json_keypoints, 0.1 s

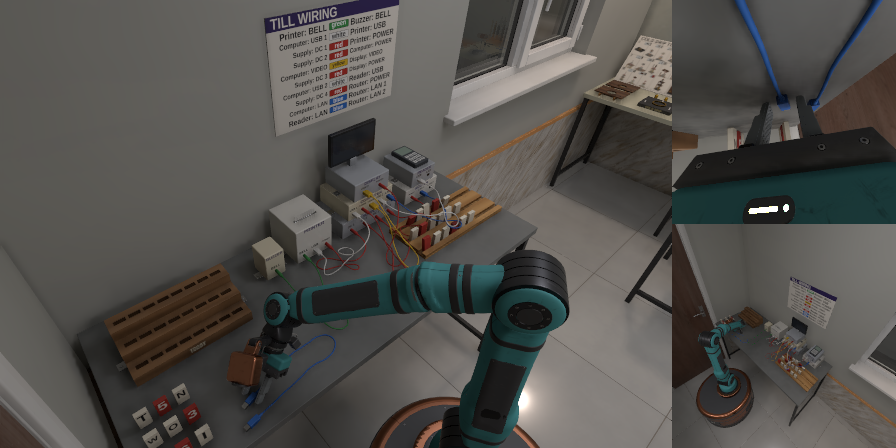R 303 504 819, -39 55 -74, -82 -58 0, 34. Camera -261 519 1807, 71 -29 -64, -38 -93 0
{"arm": {"points": [349.3, 438.7, 908.3, 324.9, 519.8, 819.2, 281.1, 488.7, 819.1]}}

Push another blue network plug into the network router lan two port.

{"arm": {"points": [349.8, 438.8, 906.4, 325.6, 519.9, 817.2, 281.7, 488.9, 817.0]}}
